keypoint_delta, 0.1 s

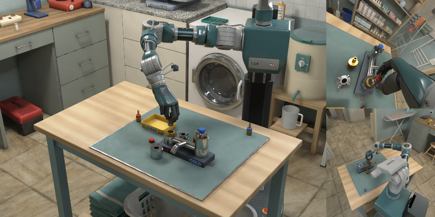R 16 854 1530, 1 100 0, 55 -1 -83, 16, tips 15 31 124, 24 63 125, 7 60 125, -10 41 58, -22 41 52. Base. Camera 1001, -1 47 88, 100 1 0

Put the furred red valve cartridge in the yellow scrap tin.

R493492515511500489490500513t501509498i499496499m499496498r499501499l500500500 B500500500
